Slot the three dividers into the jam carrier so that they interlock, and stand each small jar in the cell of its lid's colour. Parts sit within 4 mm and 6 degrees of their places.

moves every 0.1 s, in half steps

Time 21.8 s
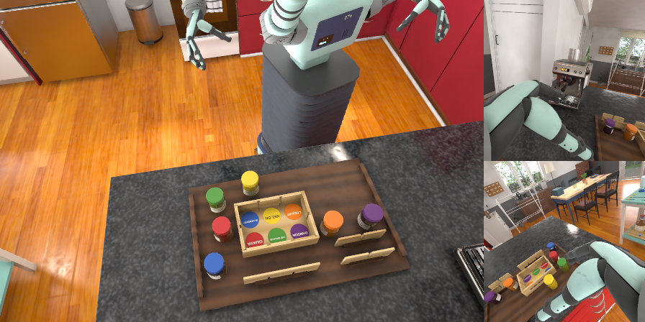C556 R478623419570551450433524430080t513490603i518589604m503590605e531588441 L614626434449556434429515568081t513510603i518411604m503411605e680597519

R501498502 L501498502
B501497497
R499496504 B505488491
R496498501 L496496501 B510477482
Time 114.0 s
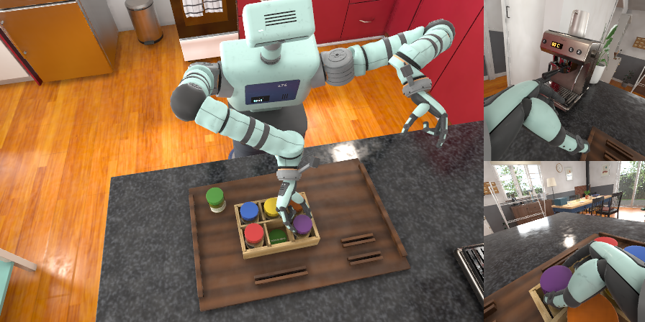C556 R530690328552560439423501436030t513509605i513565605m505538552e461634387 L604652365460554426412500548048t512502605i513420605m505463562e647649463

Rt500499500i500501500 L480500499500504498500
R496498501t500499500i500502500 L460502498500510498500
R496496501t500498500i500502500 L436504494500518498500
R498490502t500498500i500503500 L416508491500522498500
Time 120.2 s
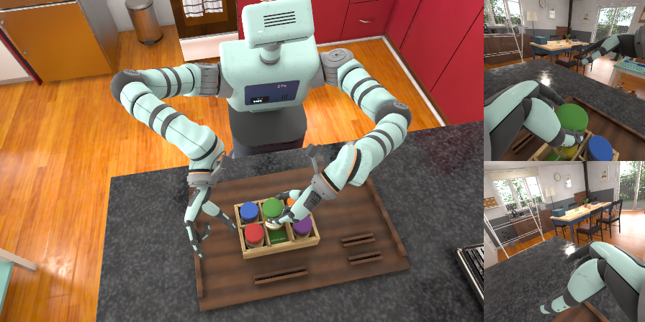C556 R480652304555555436424500435048t513498605i513580605m505537562e422632401 L513666325430567525533500594029t512490604i513434605m505462552e597661391

L535550483
L515542494500502500500
L504522501
hold
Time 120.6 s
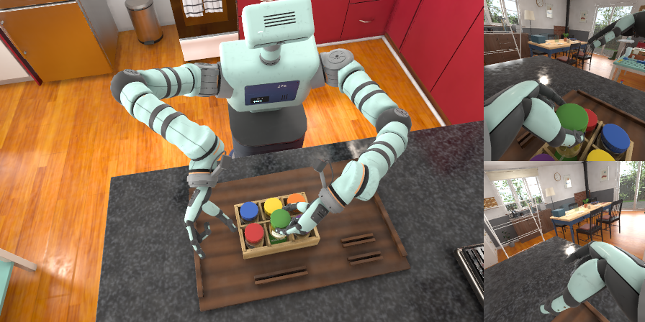C556 R480652304555554436424500435048t513498605i513580605m505537562e422632401 L517674323430567526535500594029t512490604i513434605m505462552e599667391

hold
hold
R502498502
hold
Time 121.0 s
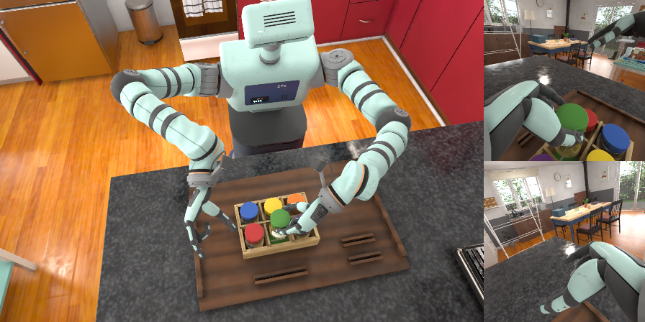C556 R480652304555554436424500435048t513498605i513580605m505537562e422632401 L517674323430567526535500594029t512490604i513434605m505462552e599667391

L499496506
hold
hold
hold
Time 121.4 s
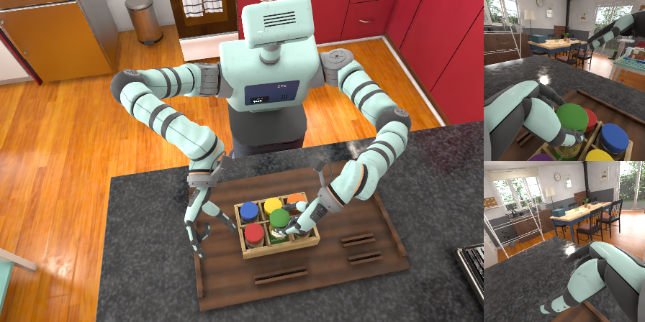C556 R480652304555554436424500435048t513498605i513580605m505537562e422632401 L516674324430567526535500594029t512490604i513434605m505462552e599667391

L502506500
L504518499
L502532500
L502542502
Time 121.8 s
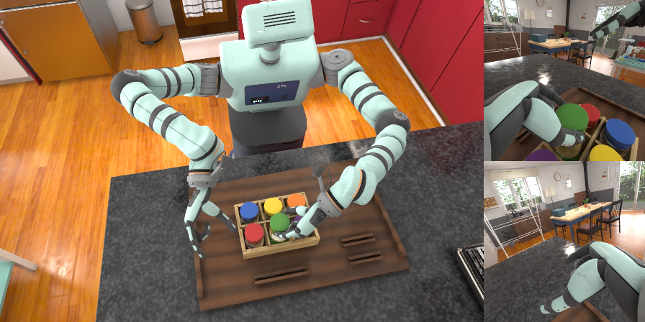C556 R480652304555554436424500435048t513498605i513580605m505537562e422632401 L516679323430567526534500594029t512490604i513434605m505462552e599669390

L501544504
L501542504
L501530504
L501518504
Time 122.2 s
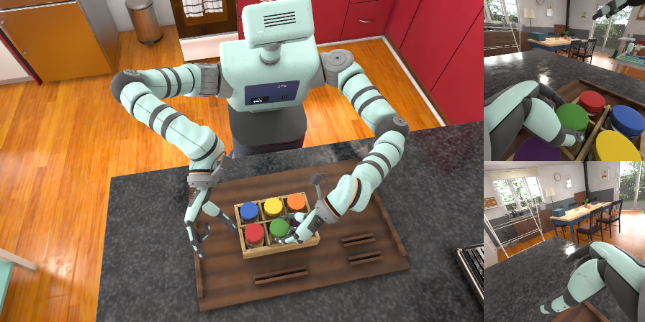C556 R480652304555555436424500435048t513498605i513580605m505537562e422632401 L517689323430567526534500594029t512490604i513434605m505462552e601675391

L501508504
hold
hold
hold
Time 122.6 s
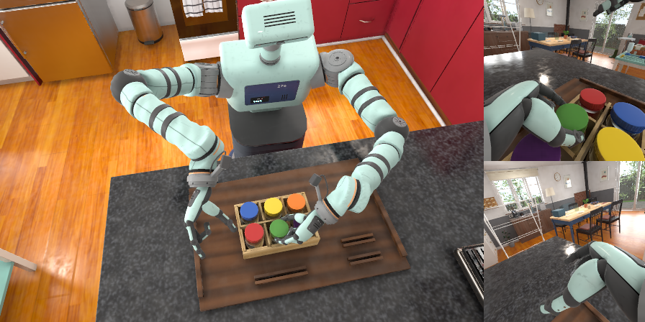C556 R480652304555554436424500435048t513498605i513580605m505537562e422632401 L517690323430567526535500594029t512490604i513434605m505462552e601676391

L500498502t501491499i500509499
Lt500499500i500501500
Lt500501500i500499500
Lt500501500i501498500
L501496504t500502500i500498500
L501492504t500502500i500497500
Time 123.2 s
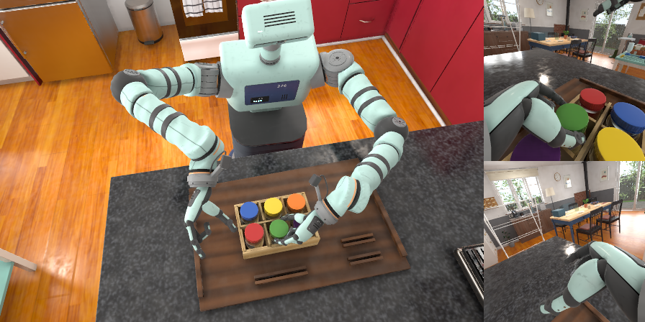C556 R480652304555554436424500435048t513498605i513580605m505537562e422632401 L517690323430567526535500594033t513493604i513432605m505462552e601676391

L500478502t500508500i500491500m500501504
L502462502t500510500i500488500m500502506
L503446507500492502500t500508500m500501507
L509430509501484506500t500504500m500500505
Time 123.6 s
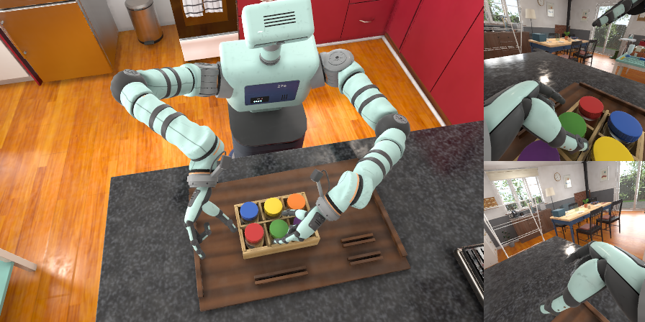C556 R480653304555554436424500435048t513498605i513580605m505537562e422632401 L517683323429566524532500595046t512501604i513421605m505464558e601672391

L518420513501476508500m500500504
L524412518500472510500m500500503
L531410521500472510500
L535414521500472510500e533466523
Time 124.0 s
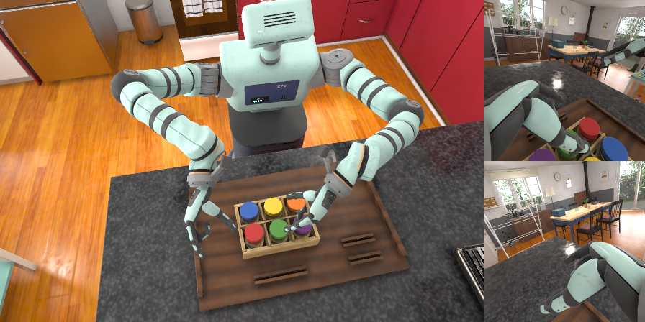C556 R480652304555554436424500435048t513498605i513580605m505537562e422632401 L521665325421561510513501599048t513503604i513420605m505464562e609662395

L537424522502474510500
L535438521500476510500
L530464519501482506500
L522486515501488504500
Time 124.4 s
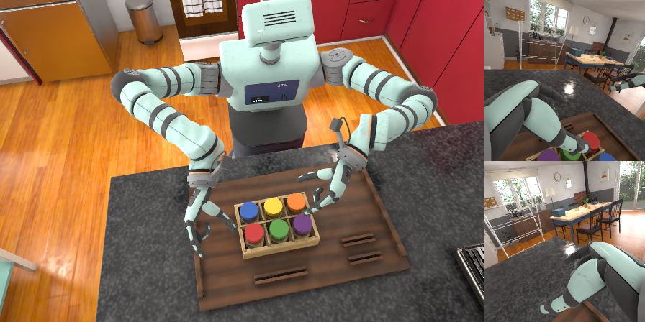C556 R480652304555554436424500435048t513498605i513580605m505537562e422632401 L529652329417556496495501600048t513502605i513420605m505464562e616656401

hold
L503498505
L499498504500500500500
hold
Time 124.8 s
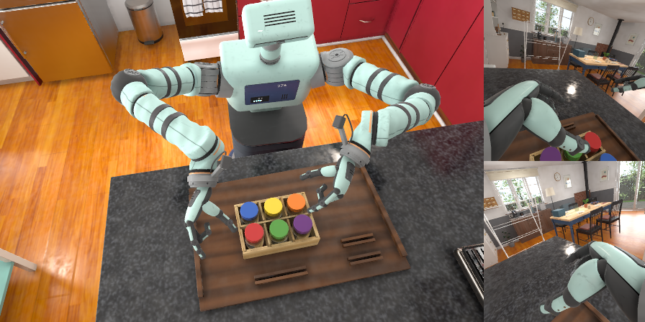C556 R480653304555555436424500435048t513498605i513580605m505537562e422632401 L530652330417555494492500600048t513502605i513420605m505464562e617656402

hold
hold
hold
hold
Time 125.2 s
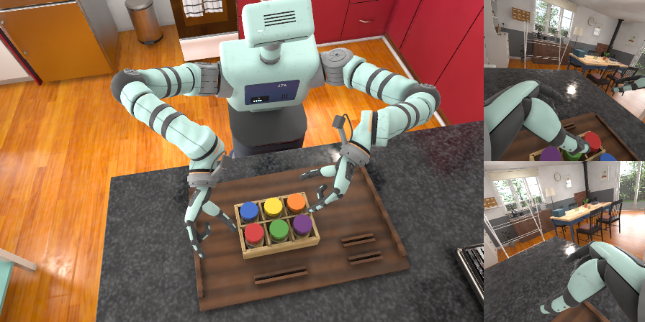C556 R480652304555554436424500435048t513498605i513580605m505537562e422632401 L530652330417555494492500600048t513502605i513420605m505464562e617656402

L500496502
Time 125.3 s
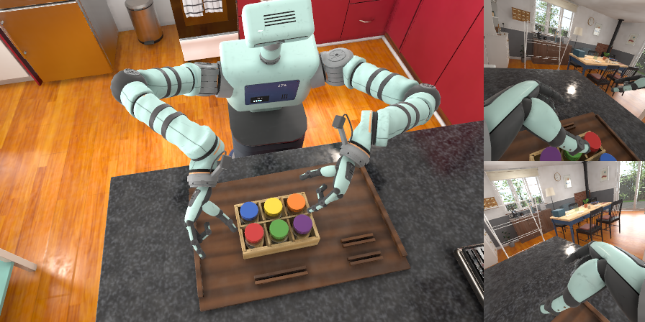C556 R480652304555554436424500435048t513498605i513580605m505537562e422632401 L530652330417555494492500600048t513502605i513420605m505464562e617656402

done
